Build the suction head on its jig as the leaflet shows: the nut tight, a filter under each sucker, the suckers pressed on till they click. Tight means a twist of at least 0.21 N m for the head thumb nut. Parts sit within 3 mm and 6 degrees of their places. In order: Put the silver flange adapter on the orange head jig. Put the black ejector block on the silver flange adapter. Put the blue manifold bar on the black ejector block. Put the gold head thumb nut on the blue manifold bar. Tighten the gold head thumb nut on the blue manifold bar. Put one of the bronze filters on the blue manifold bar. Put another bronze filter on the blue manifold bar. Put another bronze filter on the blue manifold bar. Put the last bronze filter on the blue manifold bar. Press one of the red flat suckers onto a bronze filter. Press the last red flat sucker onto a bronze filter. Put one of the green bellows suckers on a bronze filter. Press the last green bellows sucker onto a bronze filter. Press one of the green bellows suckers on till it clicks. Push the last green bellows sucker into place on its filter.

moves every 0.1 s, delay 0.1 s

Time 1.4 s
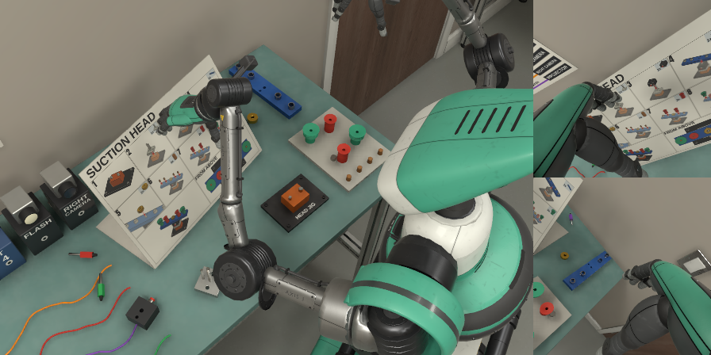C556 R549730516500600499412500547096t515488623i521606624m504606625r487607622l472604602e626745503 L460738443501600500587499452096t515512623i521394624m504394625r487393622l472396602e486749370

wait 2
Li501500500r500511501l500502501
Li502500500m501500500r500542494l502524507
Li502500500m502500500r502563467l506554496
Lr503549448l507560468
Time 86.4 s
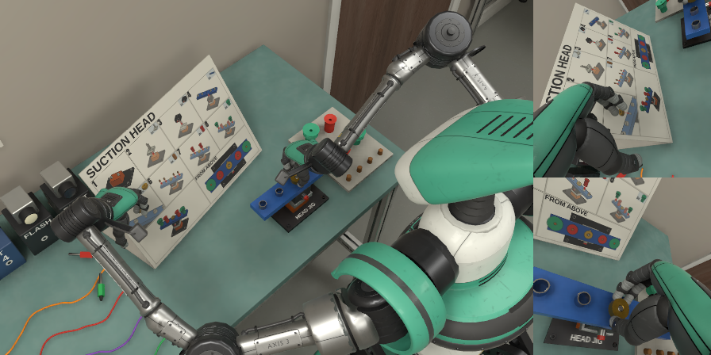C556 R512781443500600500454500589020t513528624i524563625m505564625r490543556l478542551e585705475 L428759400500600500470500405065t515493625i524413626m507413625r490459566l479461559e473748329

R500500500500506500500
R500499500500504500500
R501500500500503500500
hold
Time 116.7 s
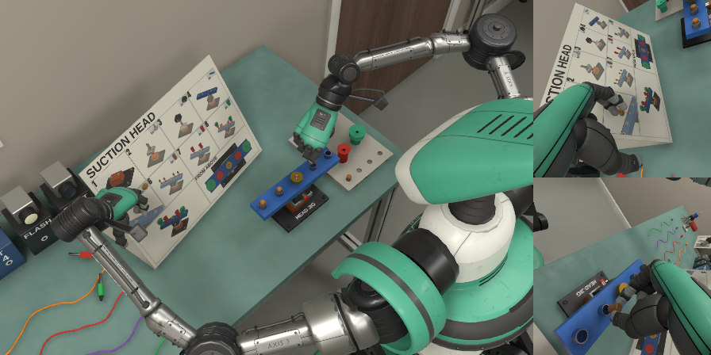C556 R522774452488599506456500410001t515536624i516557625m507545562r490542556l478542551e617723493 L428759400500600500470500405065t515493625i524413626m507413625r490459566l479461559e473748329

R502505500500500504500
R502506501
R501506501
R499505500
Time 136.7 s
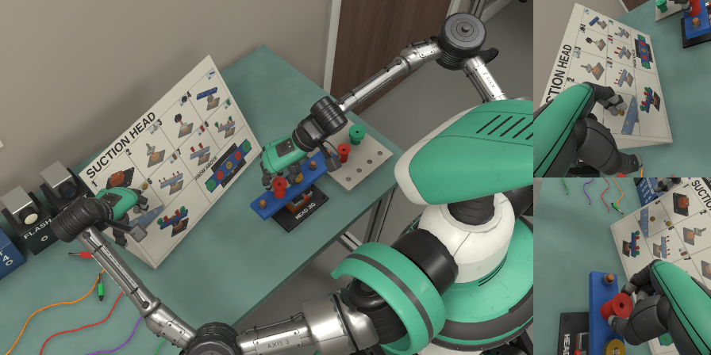C556 R502777435499600499403499476011t516528624i516563625m506545563r490543556l478541551e598717487 L428759400500600500470500405065t515493625i524413626m507413625r490459566l479461559e473748329

hold
Rt502518495i502482494
R500498501t500501500i500499500
Rt500499500i500501500
Rt500499500i500501500
Rt500499500i500501500
Rt500498500i500502500
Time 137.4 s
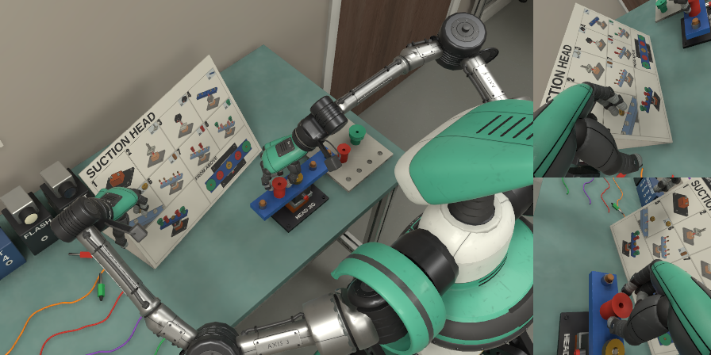C556 R502777435499600499403499476015t516526624i516566626m506545563r490543556l478541551e598716487 L428759400500600500470500405065t515493625i524413626m507413625r490459566l479461559e473748329

Rm500499502r500499502l500500502
R501499500t500494500i500507500m500499505r500497503
R501498500t500489500i500512500m500500506r500497504l501498505
R501490499t500489500i500512500m500500506r500499506l500499503
R502481500499500500500m500500506l500500503
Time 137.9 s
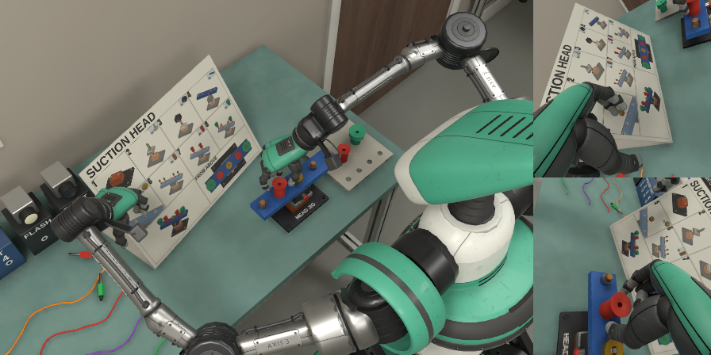C556 R502776435499600499403499476028t515517624i516577626m506544568r490540560l479540555e598716487 L428759400500600500470500405065t515493625i524413626m507413625r490459566l479461559e473748329

R511477510m500500505r500501503l500500503e517491505
R524478523498500500500m500500503r500500502l500500502e533496510
R534482533497500499500i499500500r500500502e545502513
R540487539496500498500l501500501e551508512
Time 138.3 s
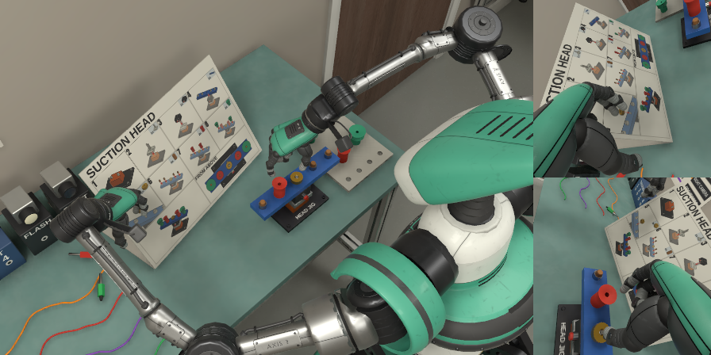C556 R511766443499600496403499477035t515512624i515581626m506544574r490540565l478540558e610714490 L428759399500600500470501405065t515493625i524413626m507413625r490459566l479461559e473748329

R542493541496500498500e553512509
R542498541496499498500e553515505
R541506541495499498500l500499501e550518501
R540513540495500498500e547518497
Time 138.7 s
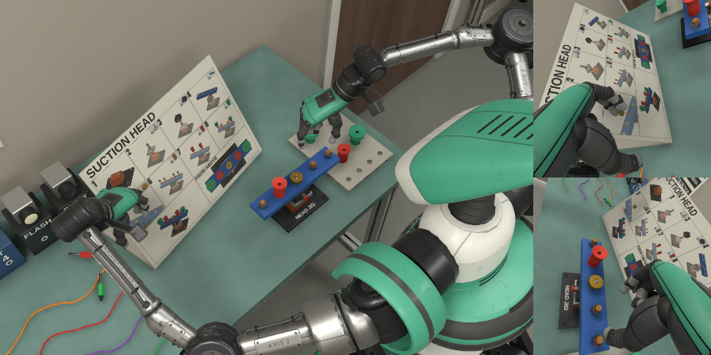C556 R528765460501600490403499477035t515512624i515581626m506544574r490541566l479540559e633720492 L428759400500600500470500405065t515493625i524413626m507413625r490459566l479461559e473748329

R536525535496500498500
R530533530496500498500
R522538523497500498500
R515535516498500499500
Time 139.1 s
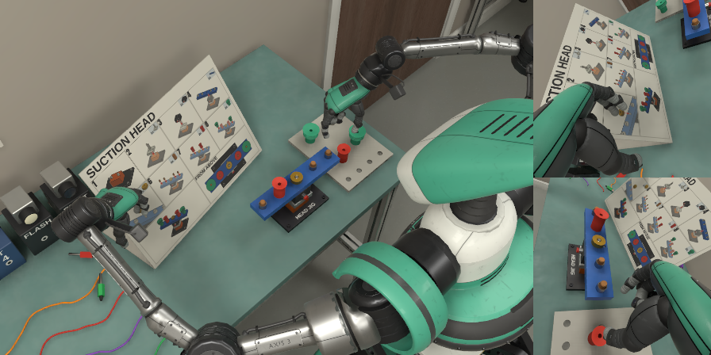C556 R541777473503599484403499477035t515512624i515581626m506544574r490541566l479539560e647728490 L428759400500600500470500405065t515493625i524413626m507413625r490459566l479461559e474748329

R508529509499500499500
R504521504499500499500
R501512501
hold
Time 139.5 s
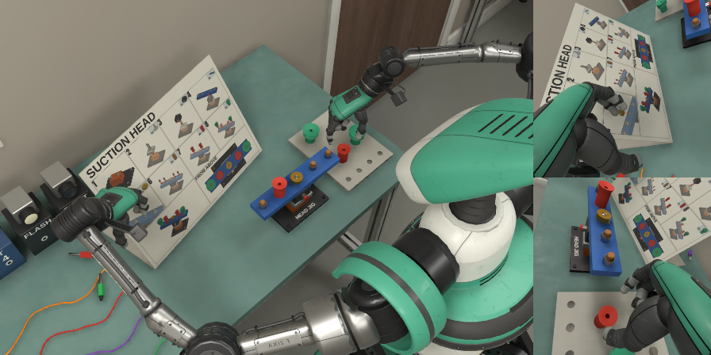C556 R544787475504598483403500477035t515512624i515581626m506544574r490541566l479539560e648732490 L428759400500600500470500405065t515493625i524413626m507413625r490459566l479461559e474748329

hold
hold
hold
R501513500t499502500i500498499
R501527500500499500500t499505500i500495499
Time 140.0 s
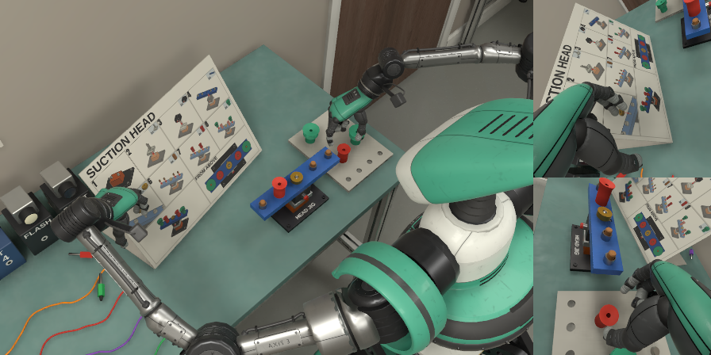C556 R543789475504598483403500477035t515512624i515580626m506544574r490541566l479539560e648732490 L428759400500600500470500405065t515493625i524413626m507413625r490459566l479461559e474748329

R501530500t500505500i500495500
R500524500t500504500i500495500e498505501
R500514500t500504500i500495500e499502501
Rt500504500i500495500e499499501
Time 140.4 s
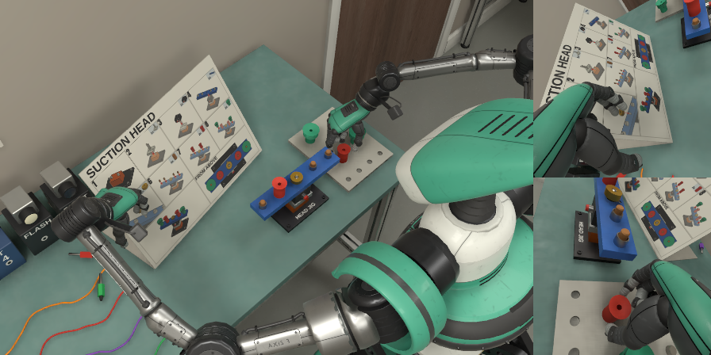C556 R544799475504598483403500476027t515517624i515575625m506544574r490541566l479539560e647735490 L428759400500600500470500405065t515493625i524413626m507413625r490459566l479461559e474748329

Rt500504500i500495500
Rt500504500i500496500
Rt500504500i500495500
Rt500504500i500495500
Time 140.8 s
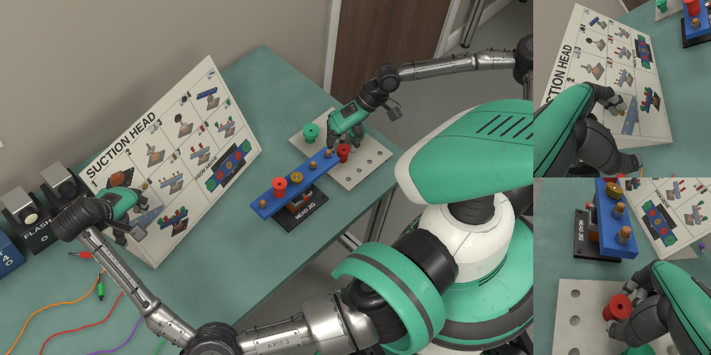C556 R544799475504598483403500476019t515522624i515569625m506544574r490541566l479539560e647734490 L428759400500600500470500405065t515493625i524413626m507413625r490459566l479461559e473748329

Rt500504500i500495500
Rt500505500i500495500
Rt500503499i500496499
Rt501511497i502489496m500500498r500500498l500500498
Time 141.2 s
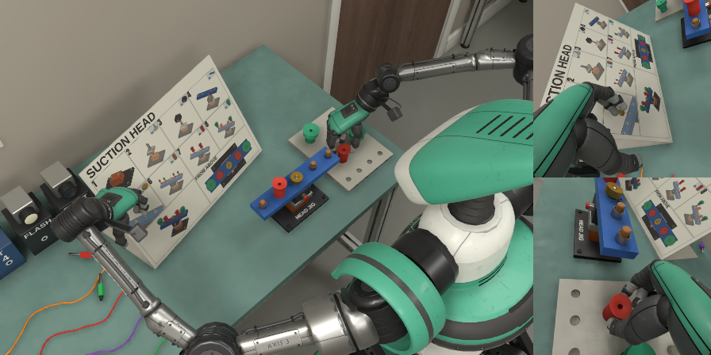C556 R544799475504598483403500476014t515525625i515566626m506544574r490541566l479539560e647734490 L428759400500600500470500405065t515493625i524413626m507413625r490459566l479461559e473748329

Rt501518495i503482494m500500497r500500497l501500497
R500500500t502520494i503482494m500500497
Rm500500497r500500497l501501497
Ri503483494m500500497r500500497
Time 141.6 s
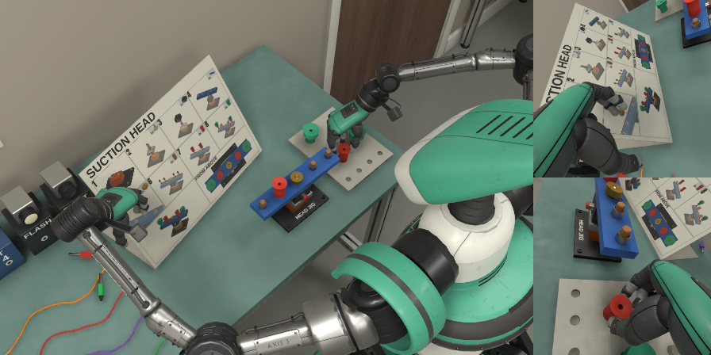C556 R544799475504598483403500476011t515528624i516563625m507544570r490540562l479539556e647734490 L428759400500600500470500405065t515493625i524413626m507413625r490459566l479461559e473748329

Rm500500497l500500498
Rm500500497r500500497l500500498
R500498500
R500487500m500500497r499501497l500501498
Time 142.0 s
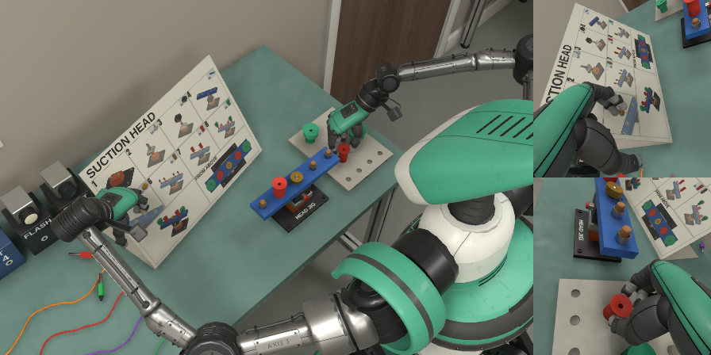C556 R544799475504598483403500476010t515528623i516563625m507544567r491540559l479540554e647734490 L428759400500600500470500405065t515493625i524413626m507413625r490459566l479461559e473748329

R500474500500499500500
R500459499500498500500t503517495m500500497l500501498
R498448497500496500500
R492443490500494500500m500501498r500501499l500501499e492482502
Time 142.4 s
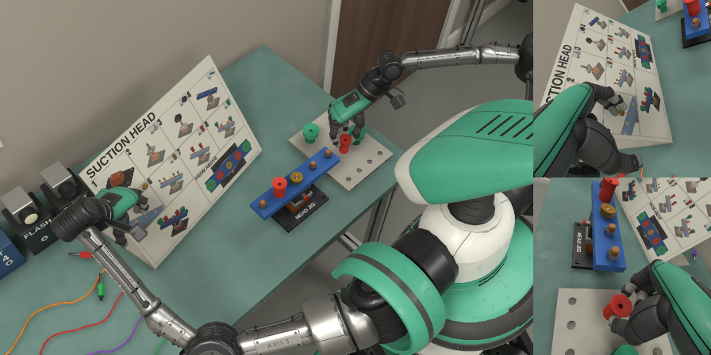C556 R543783475504598483404500473010t515528623i516563625m507544563r490541557l478541551e648731490 L428759400500600500470500405065t515493625i524413626m507413625r490459566l479461559e473748329

R484446482500494500500
R473460472500494500500
R466478464499494500500
R465492463499494500500e459490505
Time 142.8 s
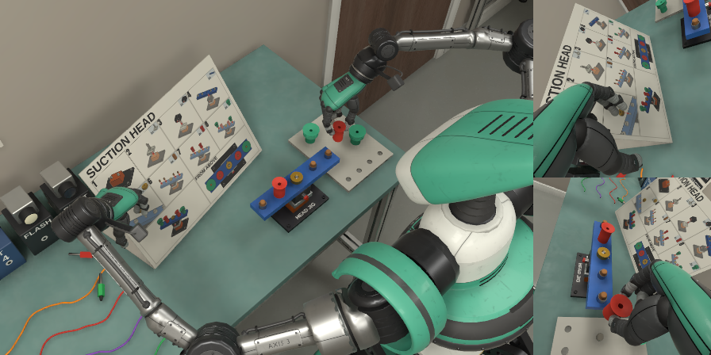C556 R535767466505599484406500466010t515528623i516563625m507545562r490542556l478542551e640725492 L428759400500600500470500405065t515493625i524413626m507413625r490459566l479461559e473748329

R469500468500496500500e462491502
R477505476500498500500e473497501
R485508484500499501500e482500500
R493506492500499501500
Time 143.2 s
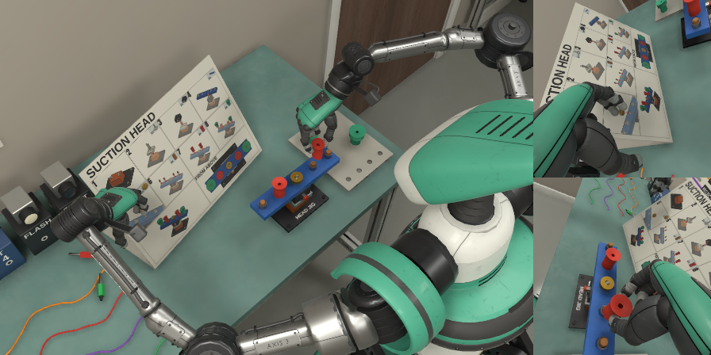C556 R523768453507598484408500460011t515528623i516563625m507545562r490542556l478542551e623722493 L428759400500600500470500405065t515493625i524413626m507413625r490459566l479461559e473748329

hold
R500500500
hold
hold
R500502500500500501500t504518495r500501499
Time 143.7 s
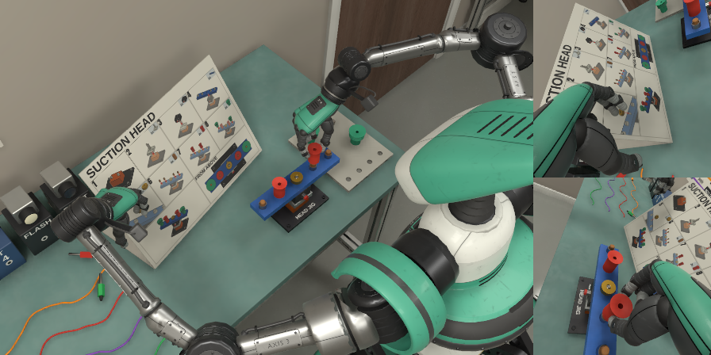C556 R522769453507598484408500460012t515527624i516564625m507545562r490542556l478542551e622722493 L428759400500600500470500405065t515493625i524413626m507413625r490459566l479461559e473748329

R500504499
R500505499
R500505500501500500500
R500505500
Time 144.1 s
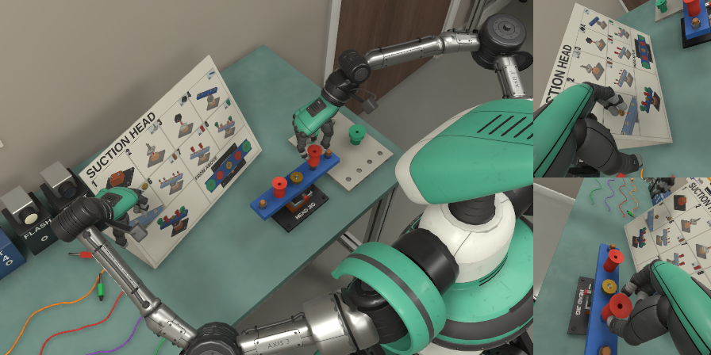C556 R522771453506599484408499460013t517527624i516564625m507545562r490543556l478542551e622723493 L428759400500600500470500405065t515493625i524413626m507413625r490459566l479461559e473748329

R500505500
R500506500
R500506500
R500505500
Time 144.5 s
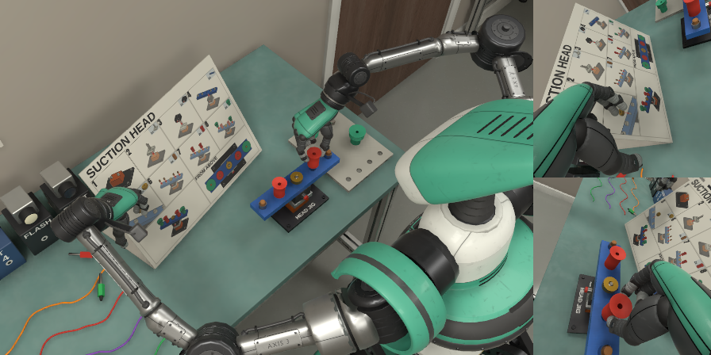C556 R522773453506599485408499460013t517526624i516564625m507545562r490543556l478542551e622724493 L428759400500600500470500405065t515493625i524413626m507413625r490459566l479461559e473748329

R500505500
R500505500
R500505500
R500505500t501520494
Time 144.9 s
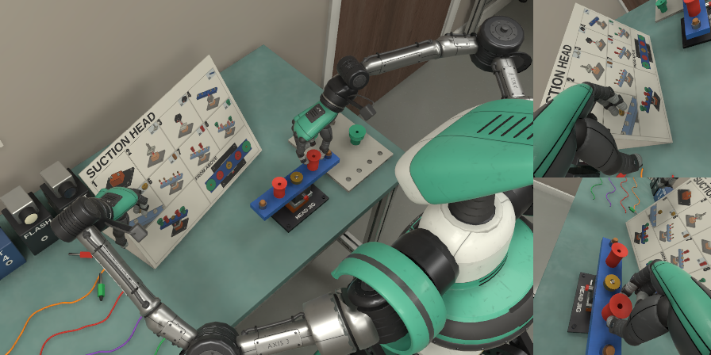C556 R522775453506599485408499460013t517526624i516564625m507545562r490543556l478542551e622725493 L428759400500600500470500405065t515493625i524413626m507413625r490459566l479461559e473748329

R500505500
hold
hold
R500502500
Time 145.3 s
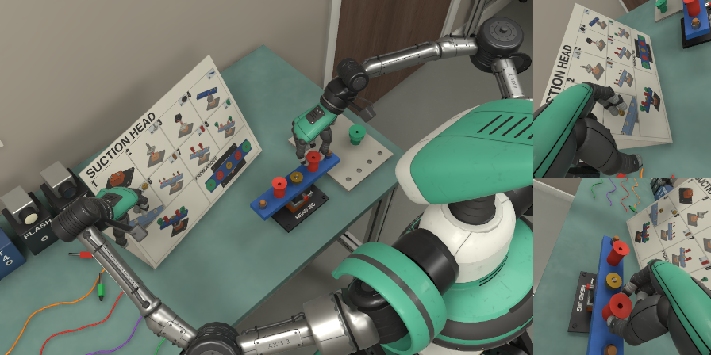C556 R522776453506599485408499460013t516527624i516564625m507545562r490543556l478542551e622725493 L428759400500600500470500405065t515493625i524413626m507413625r490459566l479461559e473748329

hold
Rt502523493i503478492m500500501
R500503500t503532488i505470487
R499504499t503533487i505469486
R499505499t503534486
R499505499
R499506499
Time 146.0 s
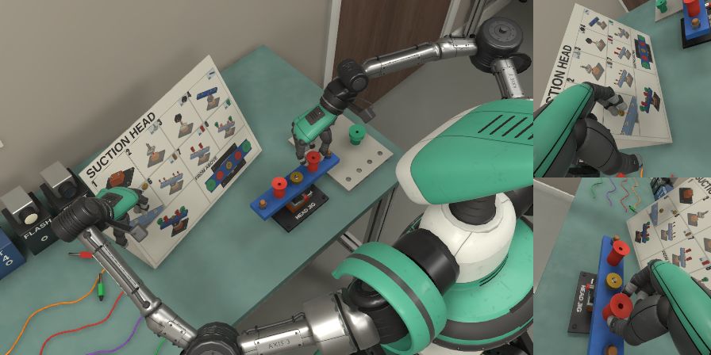C556 R522777452506599485408499460012t517527624i516563625m507545563r490543556l478542551e621726493 L428759400500600500470500405065t515493625i524413626m507413625r490459566l479461559e473748329

R499507499
R499508499
R499508499
hold
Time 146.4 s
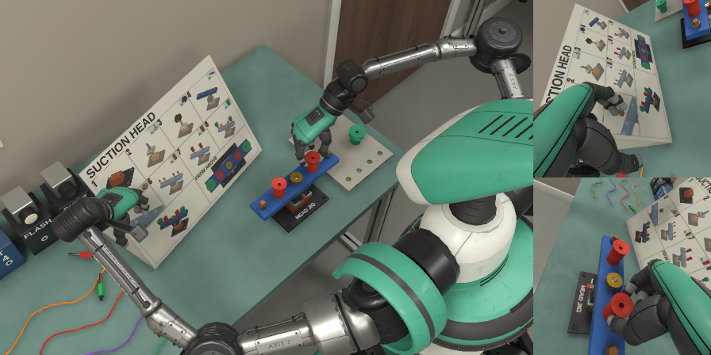C556 R521777452505599485408499460011t517528624i516562625m507545563r490543556l478542551e621726493 L428759400500600500470500405065t515493625i524413626m507413625r490459566l479461559e473748329

R499507499
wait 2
R499508498t503534486i506469485
R498510498t502535485i506468484
Rt503536485
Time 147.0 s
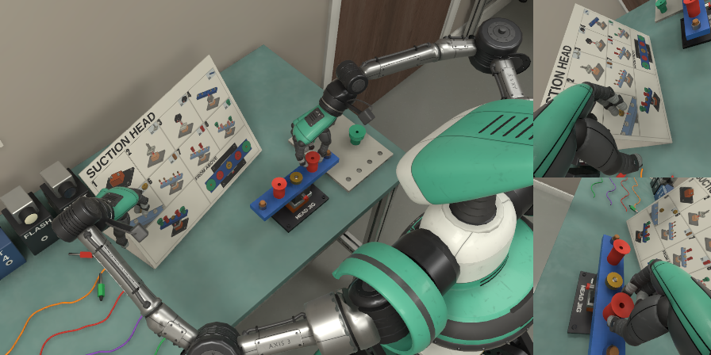C556 R521778452505599485408499460011t517527624i516561624m507545563r490543556l478542551e621726493 L428759400500600500470500405065t515493625i524413626m507413625r490459566l479461559e473748329

Ri506469484
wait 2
R499507498
R500505498
R500503499
R500501499
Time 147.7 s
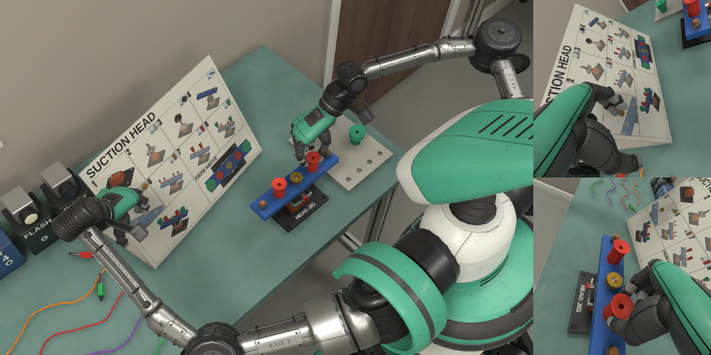C556 R521778452506599485408499460012t517526624i516561624m507545563r490543556l478542551e621726493 L428759400500600500470500405065t515493625i524413626m507413625r490459566l479461559e473748329

R500499499e502496500
R501497499
hold
hold
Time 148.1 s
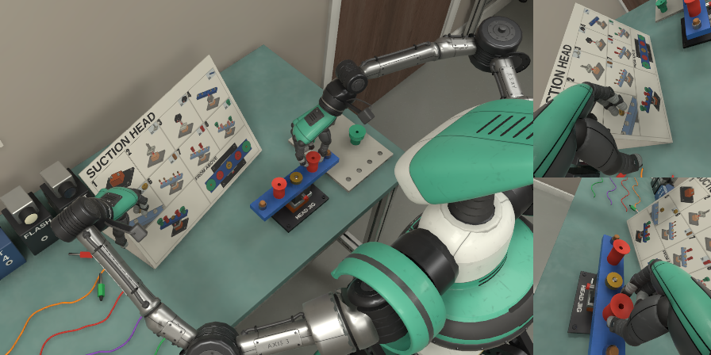C556 R521777452506599485408499460011t517527624i516562624m507545563r490543556l478542551e621725493 L428759400500600500470500405065t515493625i524413626m507413625r490459566l479461559e473748329

hold
R500498500t501519494i503482493
R500497500t500499500i500499500
Ri500501500
Rt500499500i500501500
Rt500499500i500501500
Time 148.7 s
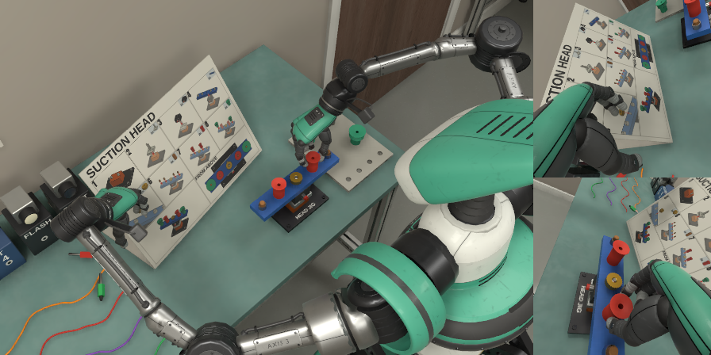C556 R521777452506599485408499460016t516524624i516564625m507545563r490543556l478542551e621725493 L428759400500600500470500405065t515493625i524413626m507413625r490459566l479461559e473748329

Rt500499500i500502500
Rt500498500i500503500m500499502r500499502l500499501
Rt499493499i499509500m500499505l500500503
R500498500t499489500i499515501m500500506r500498506l500499503
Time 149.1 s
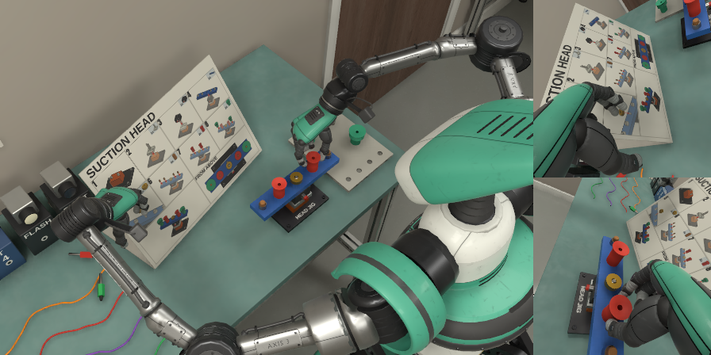C556 R521776452506599485408499460021t516520624i516569625m507544566r490542557l478541552e621725493 L428759400500600500470500405065t515493625i524413626m507413625r490459566l479461559e473748329

R501490500t499486500i499517500m500500506r500499504l501498506
R502481501t499491500m499500505
R512477512501500500500m499499504r500500502l500500503
R524477527502500501500r500500502l500500502
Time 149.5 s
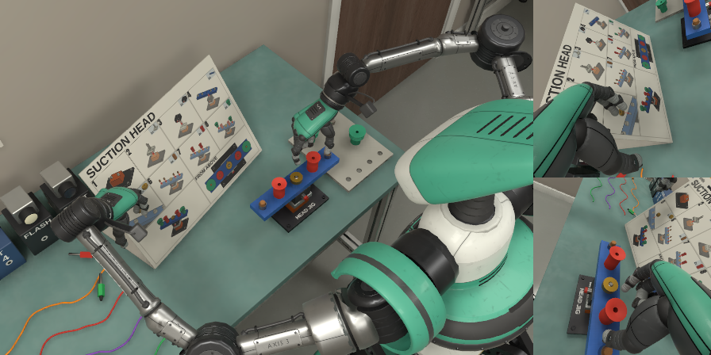C556 R523770454506599485408499460042t515508624i515585625m506544573r490541562l478539558e624723493 L428759400500600500470500405065t515493625i524413626m507413625r490459566l479461559e473748329

R534481538503500501500r500500502e541500498
R539488543504500501500r500500502e544500495
R540497544505500501500r500500502
R540505544505500502500r500500502
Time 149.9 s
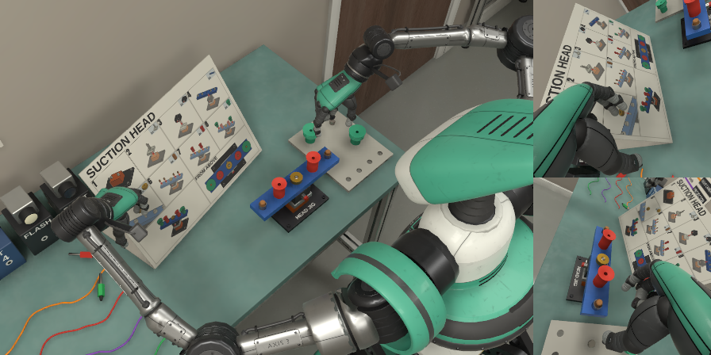C556 R538764471503600491408499460042t515507624i515586625m506543574r490541565l478539559e641724491 L428759400500600500470501405065t515493625i524413626m507413625r490459566l479461559e473748329

R536519541505500501500
R531530536505500501500
R523536526504500501500
R515536517503500501500
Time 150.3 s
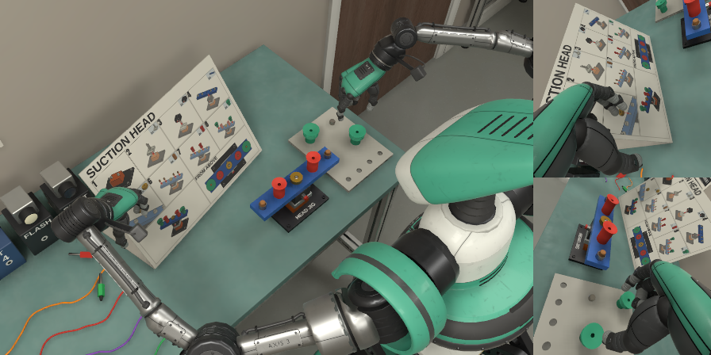C556 R551775487500600497408499460042t515507624i515586625m506543574r490541566l478539559e655730487 L428759400500600500470500405065t515493625i524413626m507413625r490459566l479461559e473748329

R508531509503500500500
R504523504502500500500
R501513501
R501505500
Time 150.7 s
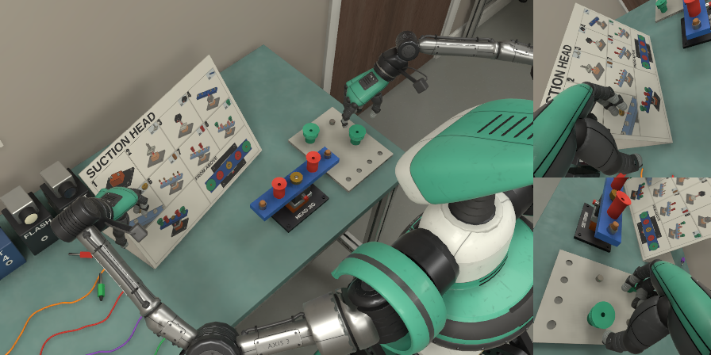C556 R553786489500600500408500460042t515507624i515586625m506543574r490541566l478539559e657733486 L428759400500600500470500405065t515493625i524413626m507413625r490459566l479461559e473748329

hold
hold
R499508500t500503500i500497500
R499516501t501504500i501495500
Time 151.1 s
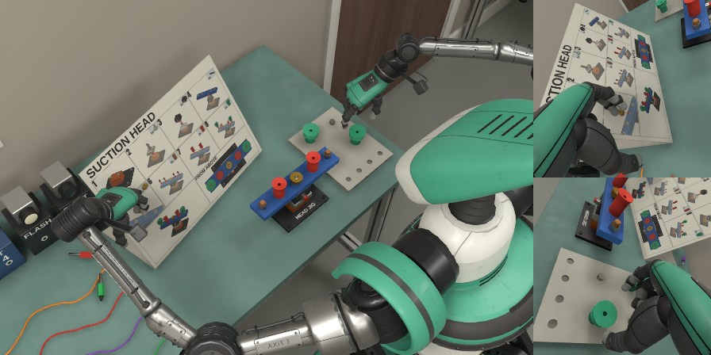C556 R553787489500600500408500460041t515508624i515585625m506543574r490541566l478539559e657733486 L428759400500600500470500405065t515493625i524413626m507413625r490459566l479461559e473748329

R500522501t501516499i501484499m500500499r500500498l501500499e499500501
R500522501t500503500i500498500m500500501r500499500l501500500e498501501
R500519500r500500501
R500514500r500500501l500500501
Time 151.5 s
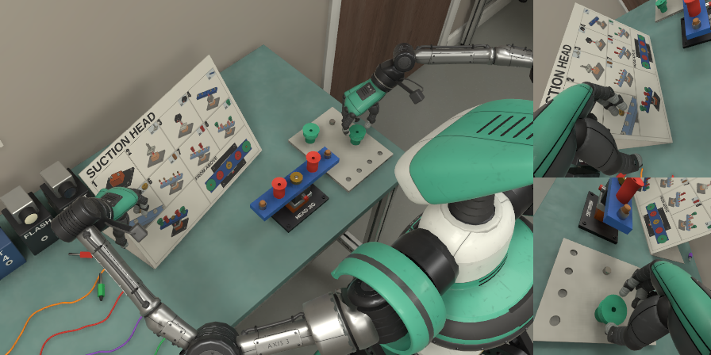C556 R553796490500600500408500460031t515515624i515579625m506543574r490540566l479539559e656734487 L428759400500600500470500405065t515493625i524413626m507413625r490459566l479461559e473748329

R500508500
hold
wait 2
Rt500506500i500495500
hold
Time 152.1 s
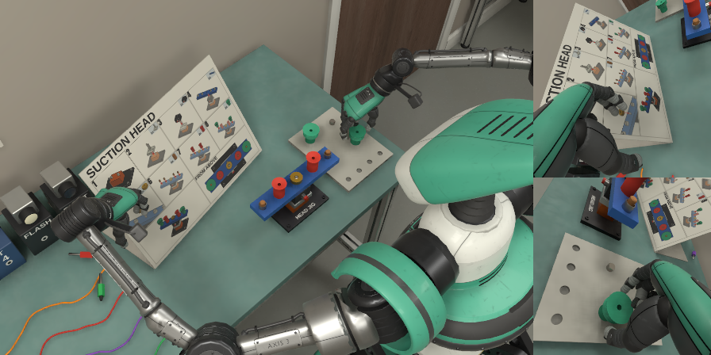C556 R553798490500600500408500460034t515513624i515581625m506543575r490540566l479539560e655734487 L428759400500600500470500405065t515493625i524413626m507413625r490459566l479461559e473748329

Ri500495500
Rt500504500i500496500
Ri500496500
Rt500503500i500496500
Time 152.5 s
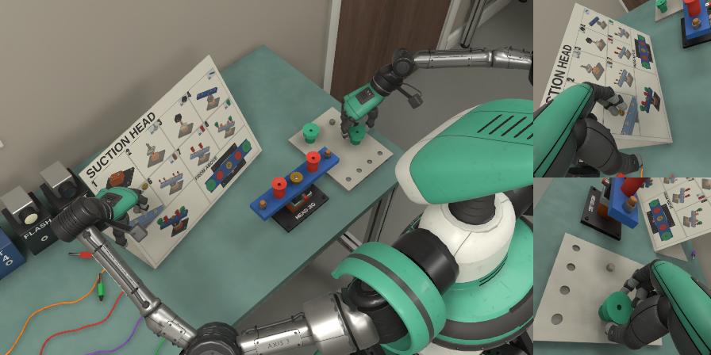C556 R553798490500600500408500460025t515519624i515575625m506543574r490540566l479539560e655734487 L428759400500600500470500405065t515493625i524413626m507413625r490459566l479461559e473748329

Rt500504500i500496500
Rt500499500i500496500
Rt500506499i500494499m500500499l500500499
Rt501514497i501487497m500500497r500500497l500500497
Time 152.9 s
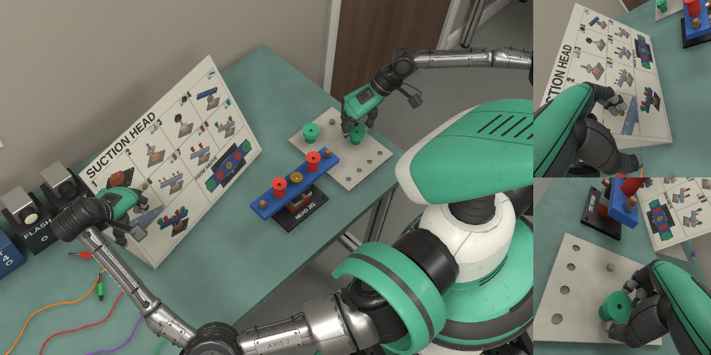C556 R553798490500600500408500460023t515520624i515572625m506543574r490540566l479539560e655734487 L428759400500600500470500405065t515493625i524413626m507413625r490459566l479461559e473748329

Rt502521495i503482495
Rm501500497r500500497l501501497
Rt501519495i502481495m501500497r500500497l501501498
Rm500500497r500500497l501501498
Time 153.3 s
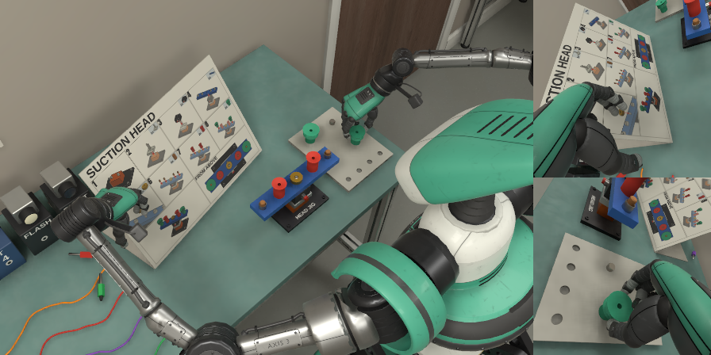C556 R553798490500600500408500460017t515524624i516570625m506543571r490540562l479540556e655734487 L428759400500600500470500405065t515493625i524413626m507413625r490459566l479461559e473748329

Rm500500497r500500497l500500498
hold
Rt502518496m500500497r500501497l500500498
R499494500
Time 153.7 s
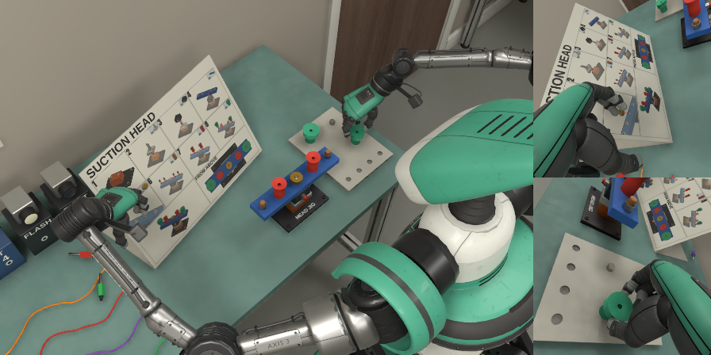C556 R553798490500600500408500460016t515524624i515569625m507543567r490540559l479540554e655734487 L428759400500600500470500405065t515493625i524413626m507413625r490459566l479461559e473748329

R498483501m500500497l500501498
R492471504500501500500m500501498r499501498
R483463508500503500500
R472459504500505500500
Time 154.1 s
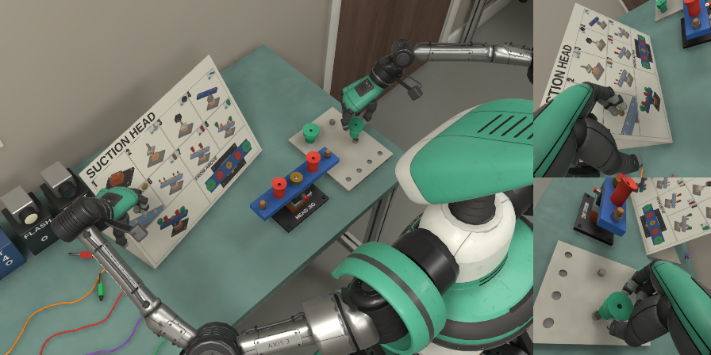C556 R551790491500600500408500461016t515525624i515569625m507544564r490542556l478541551e655733487 L428759400500600500470500405065t515493625i524413626m507413625r490459566l479461559e473748329

R463460495500507500500t501517495m500501499r500502499e471484510
R458467483500508500500e468482509
R456476471500508501500e465486508
R457484462500509501500e464487506
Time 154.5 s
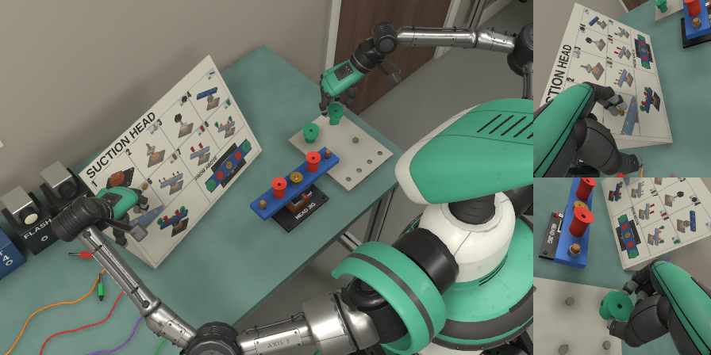C556 R532773485500600500404499472017t515525624i515569625m506545563r490543556l478541551e639726492 L428759400500600500470500405065t515493625i524413626m507413625r490459566l479461559e473748329

R459491458500509501500e463487504
R459491457500509501500e460484501
R460494457500510501500e456484498
R460493457500510501500e453482494
